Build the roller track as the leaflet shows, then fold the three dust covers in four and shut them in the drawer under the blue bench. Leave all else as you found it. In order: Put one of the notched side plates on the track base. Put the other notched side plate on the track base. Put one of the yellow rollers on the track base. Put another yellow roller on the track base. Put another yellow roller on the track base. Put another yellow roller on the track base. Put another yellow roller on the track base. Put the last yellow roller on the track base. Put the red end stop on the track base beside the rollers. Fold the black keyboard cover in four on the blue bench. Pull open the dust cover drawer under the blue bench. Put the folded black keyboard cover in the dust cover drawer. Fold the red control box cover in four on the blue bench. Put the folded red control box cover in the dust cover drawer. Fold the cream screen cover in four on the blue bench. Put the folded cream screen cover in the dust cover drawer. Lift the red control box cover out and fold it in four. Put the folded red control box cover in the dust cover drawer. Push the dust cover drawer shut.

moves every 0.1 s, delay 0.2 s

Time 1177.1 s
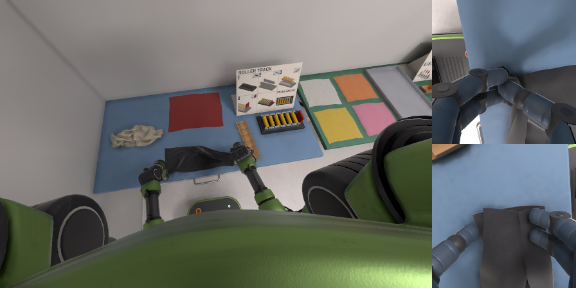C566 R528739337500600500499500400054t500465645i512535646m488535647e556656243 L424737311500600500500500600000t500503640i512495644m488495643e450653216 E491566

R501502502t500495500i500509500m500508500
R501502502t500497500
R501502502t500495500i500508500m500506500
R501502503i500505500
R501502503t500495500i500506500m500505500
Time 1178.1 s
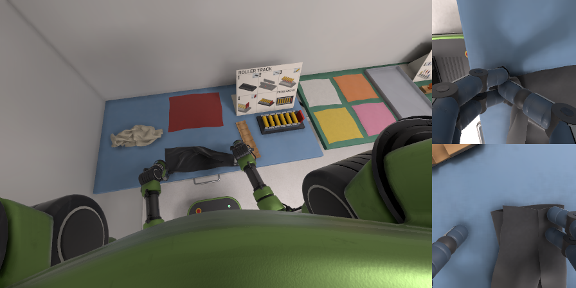C566 R528740340500600499499499400081t500453645i512552646m488551646e555656246 L424737311500600500500500600000t500503640i512495644m488495643e450653216 E491566

Ri500498501m500498501
Ri500496501m500497501
R501502500m500496500
Ri500495500m500495500
Ri500494500m500495500
Ri500493500m500495500
hold
Ri500494501m500496501
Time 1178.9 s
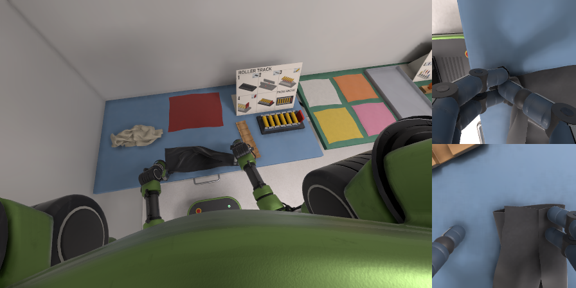C566 R529740341500600499499499400082t500451645i512550646m488549646e554656247 L424737311500600500500500600000t500503640i512495644m488495643e450653216 E491566

Ri500494501m500496501
R500501500t500502500m500495501
R500498500t500504500i500496500m500496500
R500493500t500502500i500498500m500498500
R501489500t500504500i500497500m500497500
R501486499t500513499i500490500m500491500
R500487498501504500500t500504500i500495500m500496500
R499490498501510500500t500509499i500492499m500492499
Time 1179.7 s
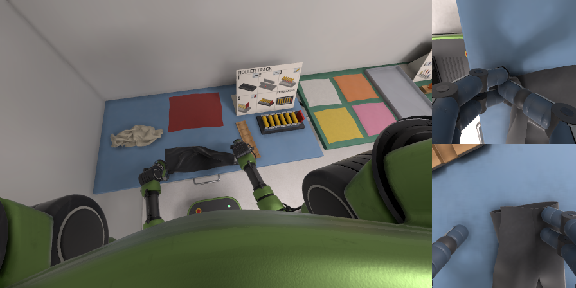C566 R529738341500600500499500400073t500455645i512545647m488545647e554656246 L424737310500600500500500600000t500503640i512495644m488495643e450653215 E491566

R499493498500516500500t500498501i500499500m500499500
R498496498500520500500t500501500i500498500m500498500
R499497499500523500500
R498498499500524500500t500502500i500498500m500498500
R499498498500525500500t500504500i500497500m500497500
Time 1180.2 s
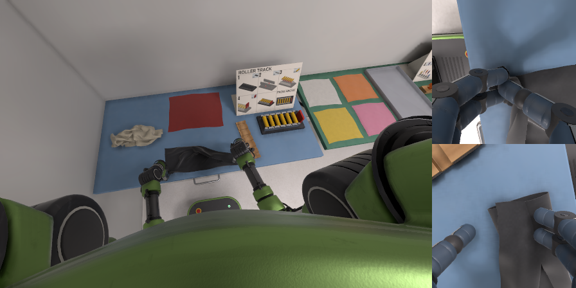C566 R528734341500600500482500402060t500462645i512538646m488538646e555656245 L424737311500600500500500600000t500503640i512495644m488495643e450653216 E491566

R499498498500524500500t500501500i500499500m500498500
R499498498501524500500t500504500i500497500m500497500
R498498498500524500500t500512498i500490499m500490499
R498498498500525500500t500504500i500495500m500495500
R498498498500525500500t500503500i500497500m500497500
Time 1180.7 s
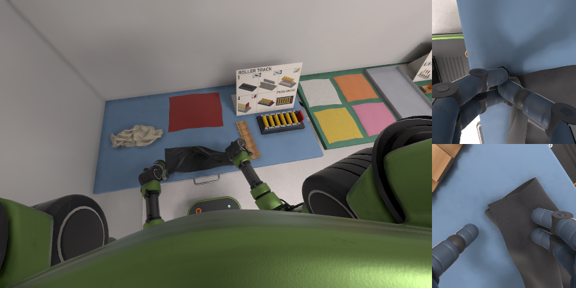C566 R528734340500600500452500412052t500466645i512535646m488535646e555656248 L424737310500600500500500600000t500503640i512495644m488495643e450653216 E491566

R498498498500525500500t500509498i500492499m500492499
R499498498500524500500t500502500i500496500m500496500
R499498497500524500500t500504500i500496500m500496500
R499498497500524500500t500498502i500500501m500500501
R498498497500524500500t500501500i500499500m500499500
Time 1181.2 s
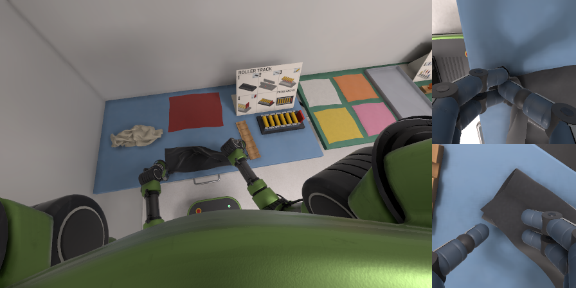C566 R527733339499600501426500433033t500475644i512526646m488526646e553657253 L424737310500600500500500600000t500503640i512495644m488495643e450653216 E491566

R498498498499524500500t500508498i500493499m500493499
R499498498499524500500t500502500i500496500m500496500
R499498498499524500500t500506499i500495499m500495499
R499498497500525499500t500498502i500500501m500500501
R498499497500525499500t500502500i500498500m500497500
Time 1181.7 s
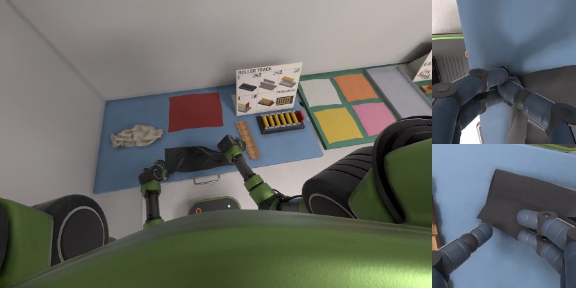C566 R526733339499600500408500460025t500479644i512522646m488521646e551657257 L424737310500600500500500600000t500503640i512495644m488495643e450653216 E491566

R498500497500522500500t500510497i500491498m500491498
R499502498500519500500t500499500i500500501m500500501
R500506499499513500500t500506498i500495499m500495499
R500510499t500495502i500502501m500503501
R500513499t500497502
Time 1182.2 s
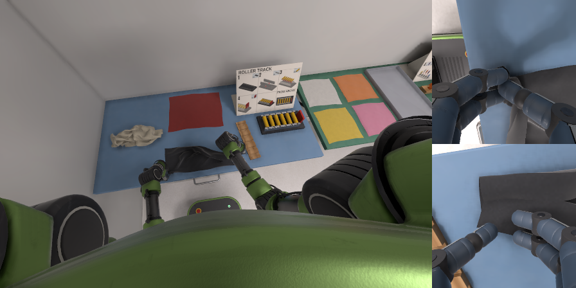C566 R526733338500600501401500490017t500483644i512517646m488517646e549657261 L424737310500600500500500600000t500503640i512495644m488495643e450653215 E491566

R500513499500501500500
R500511499
R500509499
R500507499
R500506499
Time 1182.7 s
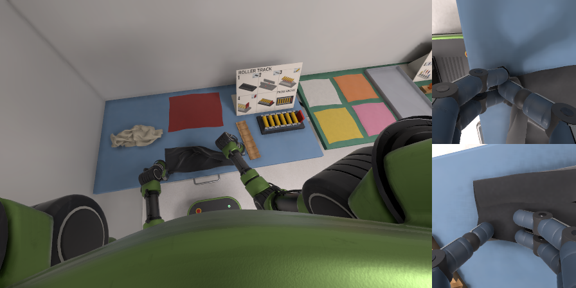C566 R526737338500600500400500494021t500481646i512518646m488518646e547657264 L424737310500600500500500600000t500503640i512495644m488495643e450653215 E491566

R500504499
hold
hold
Rm500501501
R501501499
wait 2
